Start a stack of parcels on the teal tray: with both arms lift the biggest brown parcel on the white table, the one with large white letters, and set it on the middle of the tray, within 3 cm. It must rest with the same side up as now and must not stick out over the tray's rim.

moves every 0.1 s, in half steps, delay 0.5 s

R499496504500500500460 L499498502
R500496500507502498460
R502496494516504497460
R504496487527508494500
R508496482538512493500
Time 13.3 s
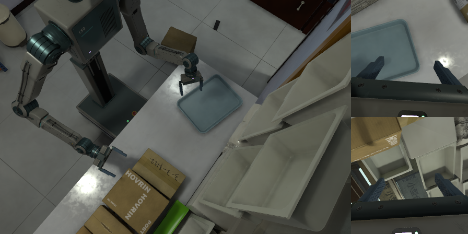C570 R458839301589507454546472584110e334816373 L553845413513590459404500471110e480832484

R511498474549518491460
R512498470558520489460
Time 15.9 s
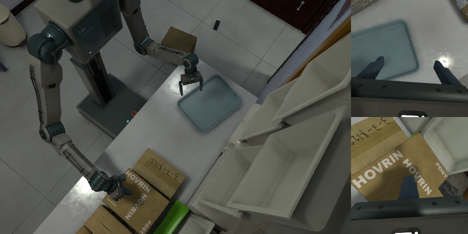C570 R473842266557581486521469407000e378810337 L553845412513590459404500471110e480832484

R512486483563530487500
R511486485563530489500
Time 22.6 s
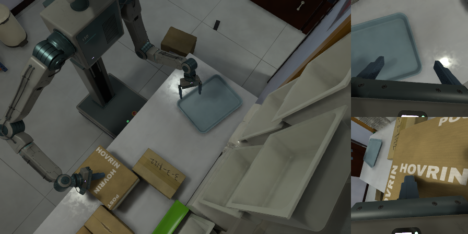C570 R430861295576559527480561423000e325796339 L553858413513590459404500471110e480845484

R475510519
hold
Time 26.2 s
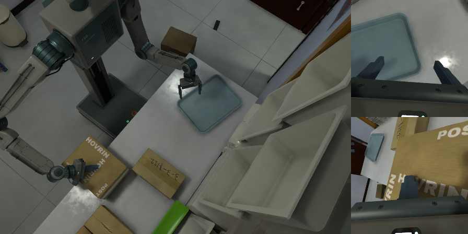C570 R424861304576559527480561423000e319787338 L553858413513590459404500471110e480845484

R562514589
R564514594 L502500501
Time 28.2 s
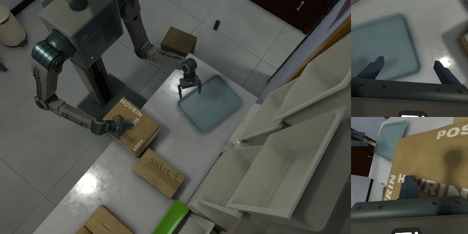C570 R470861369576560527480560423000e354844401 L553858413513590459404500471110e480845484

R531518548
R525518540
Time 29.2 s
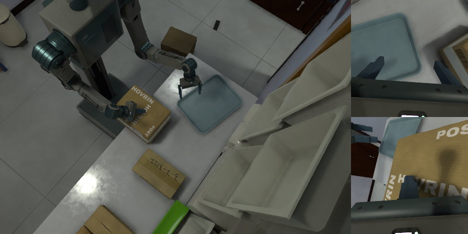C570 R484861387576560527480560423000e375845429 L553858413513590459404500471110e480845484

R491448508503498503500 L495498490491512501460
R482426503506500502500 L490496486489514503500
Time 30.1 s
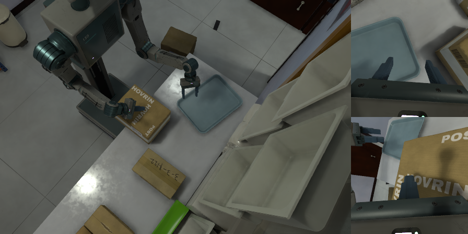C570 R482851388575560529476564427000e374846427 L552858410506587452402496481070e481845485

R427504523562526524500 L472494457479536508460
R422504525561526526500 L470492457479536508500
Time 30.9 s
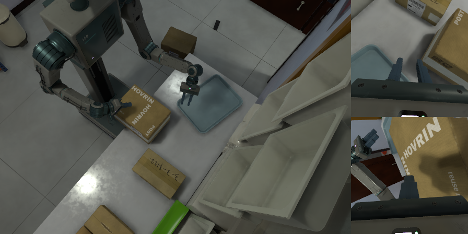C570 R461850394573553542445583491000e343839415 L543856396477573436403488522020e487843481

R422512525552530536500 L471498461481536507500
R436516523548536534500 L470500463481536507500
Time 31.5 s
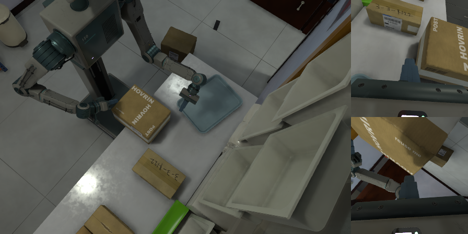C570 R440853400569550552428557540000e317822405 L536856385452560436416489553000e492838472

R489516507531540522500 L480512485484528503500
R496512505524532516500 L484512491486522504500
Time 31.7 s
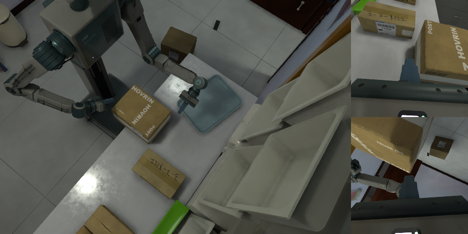C570 R435854402569550552428543554000e312817405 L534856381444556439422490562000e493837468

R499508504519526512500 L489512496489516503500
hold
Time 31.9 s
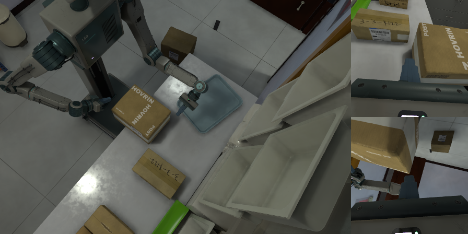C570 R432856403570550550432529567000e308814407 L531856379437552442429492570000e495834465

R499500502505508504500 L496502501496504501500
hold
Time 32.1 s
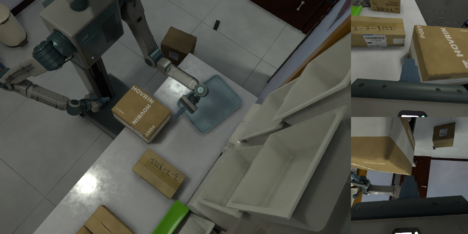C570 R430857404573551547439516578000e307812411 L529857376431548445436495576000e497833462

hold
hold
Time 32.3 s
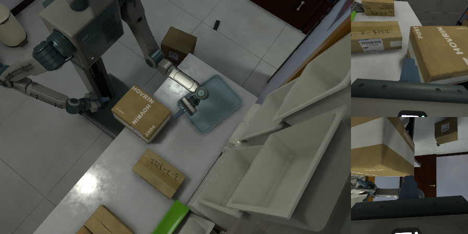C570 R430858404574551543446508584000e307811413 L528859376427545448441497580000e498831461

L499498502
hold
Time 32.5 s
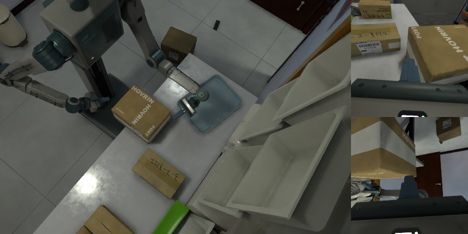C570 R430859404575551542449504586000e307811414 L528859375426544449443499582000e498831460

hold
R499502502
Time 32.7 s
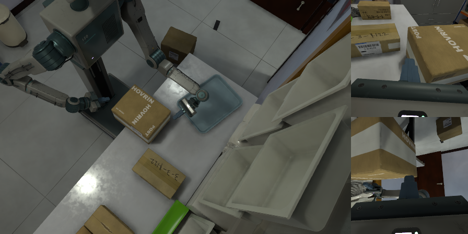C570 R430859404575551541450503587000e307811414 L528859375426543449443499582000e498831460

L499496504
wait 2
R499498502
hold
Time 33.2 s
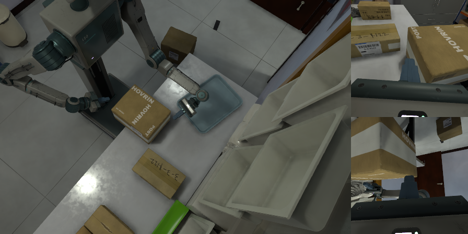C570 R430859404575551541450503587000e307811414 L528859375426543449443499582000e498831460

hold
R509512505503500499500 L490512499501502498500
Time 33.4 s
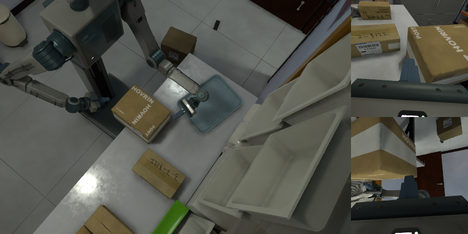C570 R430859404575551541450503587000e307811415 L528859375426543449443499582000e498831460

R518526508 L478526495
R528540511505500497500 L470540490501502496500
R530542510 L468542490
R528540511503500497500 L470540490
R525534508503500497500 L471534493501500498500
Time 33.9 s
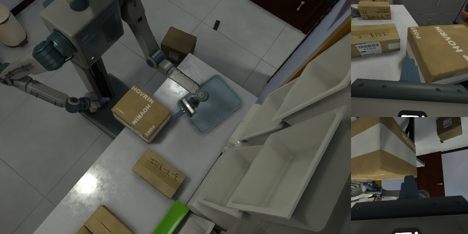C570 R430859404575551541450503587000e307811415 L527859375426543449443499582000e498831460

R522526503 L472526497501500498500
R524518497 L472518502
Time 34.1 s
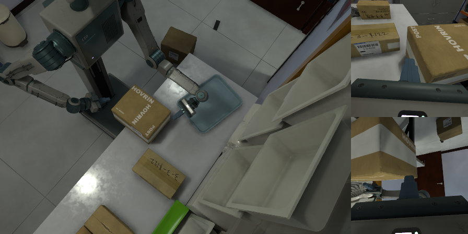C570 R432862404576551542450502587000e311815419 L526862375426544450444499583000e496832460

R521510492 L474510508
R520504492 L477504512
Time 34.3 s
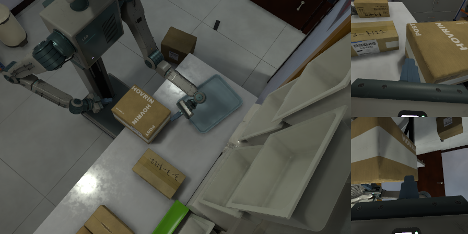C570 R434866405576549542450502587000e315818423 L523866374426545450444500583000e494832459

R518500491 L481498513
R517498493 L481498513
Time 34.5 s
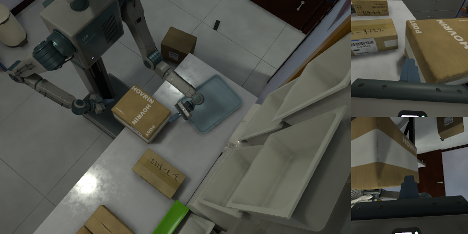C570 R436868406576548543450501587000e318821425 L521869373426545450444500583000e493833459

R517498493 L482498511
R521496492 L480498510500502500500
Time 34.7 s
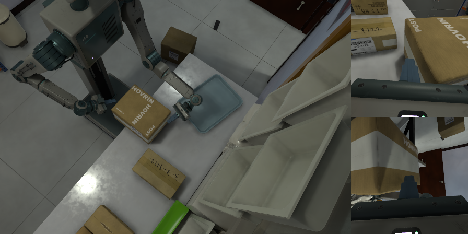C570 R438870405577548543450501587000e321823425 L518870373426545450444500583000e491834459

R521492494 L478494510
R519488493 L479490508
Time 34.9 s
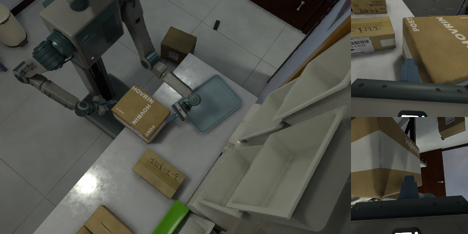C570 R440870405577548543450501587000e322824425 L517871374426545450444500583000e490834460

R518478495 L479482506
R518468495499506496500 L479474506
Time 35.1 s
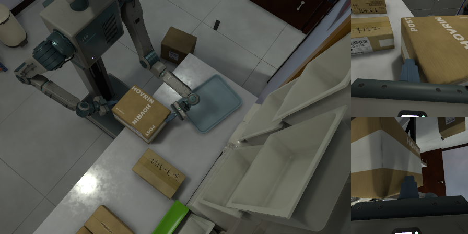C570 R441871404576548544450501587000e323825424 L516871374427546449443500582000e488836461

R518458497 L477464505
R518452497 L477458507
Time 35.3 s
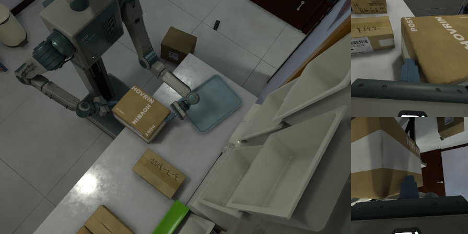C570 R441871404575548545449500586000e323825424 L516870375428547449443501582000e487836462

R518446497 L477454505
R518448495 L477456505
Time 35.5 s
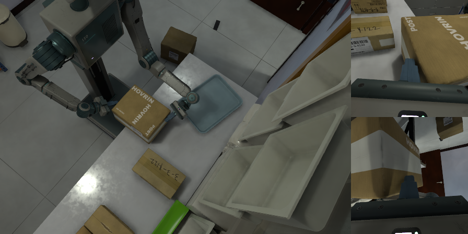C570 R441871404575549545449500586000e323825423 L516870375428547449442501582000e487836462

R518452495 L477460505
R518458495 L477466505
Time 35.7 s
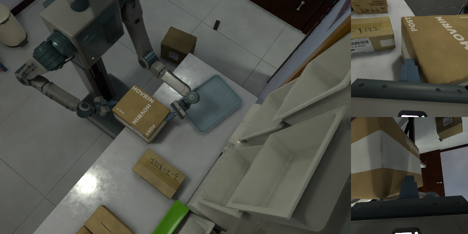C570 R441869403575549545449499586000e322825423 L516868375428547449442501582000e486837462

R518468497 L477476505
hold
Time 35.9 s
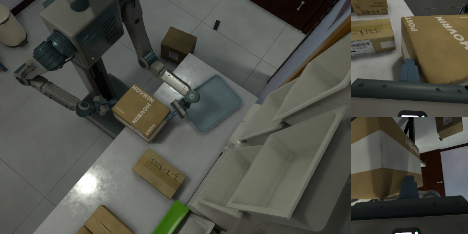C570 R441866404575549545449499586000e321824422 L516865375429547448442501581000e486837462

hold
hold
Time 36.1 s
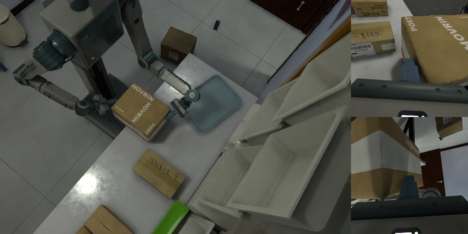C570 R441862404575549545449499586000e320824421 L516861375429547448442501581000e486836461

hold
R525482493498502493500 L487488508499504504500
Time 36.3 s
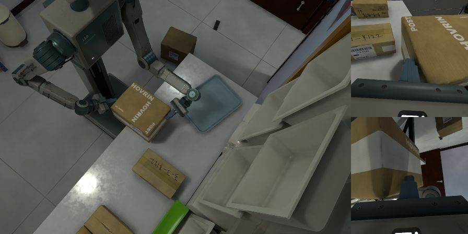C570 R441860403574550545449499586000e320823420 L516859375429547448442501581000e485836461

R535478490498500493500 L499482510499502504500
R547476486498494493500 L514482515499498504500
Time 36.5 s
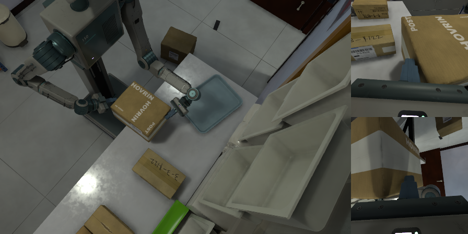C570 R441859404574549545449499586000e320823420 L516858375429548449442501581000e485836461

R558480483499492496500 L525488519500496506500
R567484480499488496500 L539494523500494506500
R576488478499486496500 L548496528500492506500
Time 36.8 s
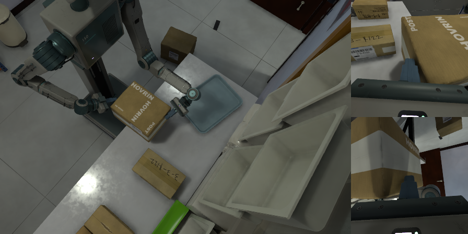C570 R441859404574549545449499586000e320823420 L516858375429547449442501581000e485836461

R585488477500482494500 L559496534501488504500
R592488475500482494500 L566496536499486504500
